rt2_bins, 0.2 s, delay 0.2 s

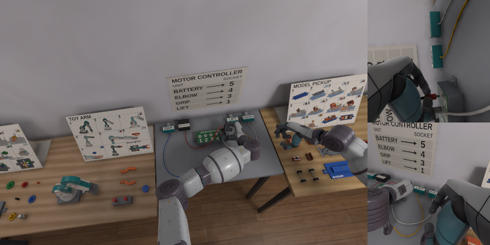R 591 -291 178, -3 45 -89, 100 8 1, 11, tips 24 36 133, 26 81 135, 9 55 93. L 764 -52 65, 47 72 -51, -87 49 -10, 0, tips 24 -43 134, 28 -69 136, 9 -56 79. Base. Camera 186 162 1077, 55 0 -83, -12 -99 -8

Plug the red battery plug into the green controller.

0 128 128 128 128 128 128 231 128 128 128 128 128 128 128 128 128 128 128 127 128 128 128 255 128 128 128 128 128 128 128 128 128 128 128 128
